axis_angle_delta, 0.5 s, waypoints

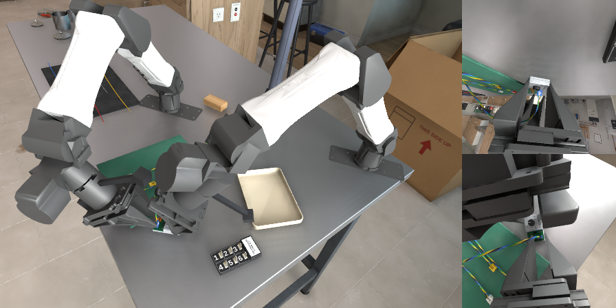R 459 -124 31, -11 58 -80, 98 21 1, 20. L 440 -77 15, 11 -57 -81, 98 19 0, 34. Camera 736 92 533, -71 -19 -68, -33 94 9

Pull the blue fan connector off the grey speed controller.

right position: -0.1 0.1 -0.1; rotation: -0.18 0.65 0.74 0.1; gripper: 0.0
left position: 0.0 0.0 0.0; rotation: -0.36 0.92 -0.11 0.1; gripper: 2.4
